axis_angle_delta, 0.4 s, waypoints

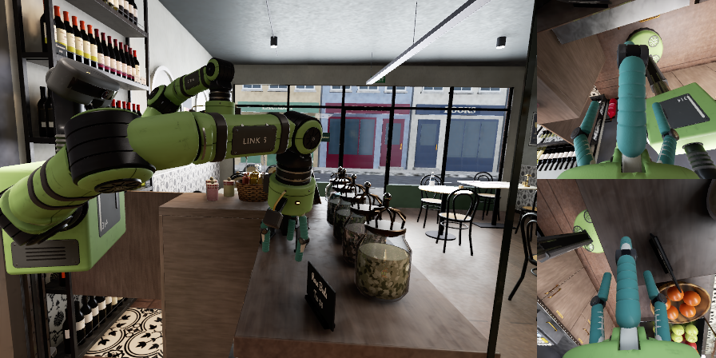R 527 -246 116, -1 28 -96, 100 3 0, 63. L 405 82 277, 0 0 -100, 0 -100 0, 102. Camera 394 -803 329, 17 98 -14, 99 -17 2

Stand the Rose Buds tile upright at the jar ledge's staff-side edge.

right position: 4.1 -3.4 -2.1; rotation: -0.04 0.07 1.00 0.5
left position: 0.1 0.0 0.0
